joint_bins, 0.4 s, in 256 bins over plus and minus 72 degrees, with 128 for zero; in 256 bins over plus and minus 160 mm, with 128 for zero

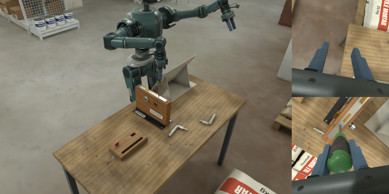R joints 113 60 -105 91 -79 95 156, 481 -357 361, 2 0 -100, -81 59 -1, 33. L joints 88 64 -57 97 -105 91 28, 543 381 466, 57 0 -82, 1 -100 0, 43. Torso joints 498. Base. Camera 1282 -1297 1131, -56 57 -60, 72 70 0

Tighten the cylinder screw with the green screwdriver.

127 128 132 128 127 131 89 1 128 128 128 128 128 128 128 100 128 128 128 128
